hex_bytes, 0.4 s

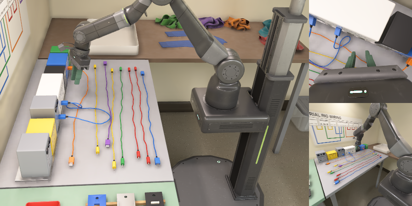R -300 798 1326, -22 97 -14, -55 0 84, 30. Base. Camera 1689, 4 56 83, 100 -6 0

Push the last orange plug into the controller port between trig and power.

A1535B88E91A7FD413BAB800800800
